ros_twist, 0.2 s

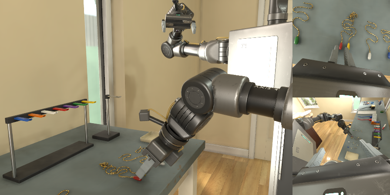R 342 -203 422, 26 85 -45, 96 -27 6, 110. L 587 196 30, 44 -41 -80, -68 -73 0, 19. Camera 724 793 333, -23 -96 -18, -97 24 -1

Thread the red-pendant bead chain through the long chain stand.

right_twist: {linear: {x: 0.000, y: 0.000, z: 0.000}, angular: {x: 0.00, y: 0.00, z: 0.00}}
right_gripper: {position: 0.110}
left_twist: {linear: {x: 0.002, y: -0.002, z: -0.003}, angular: {x: 0.00, y: 0.00, z: 0.00}}
left_gripper: {position: 0.019}
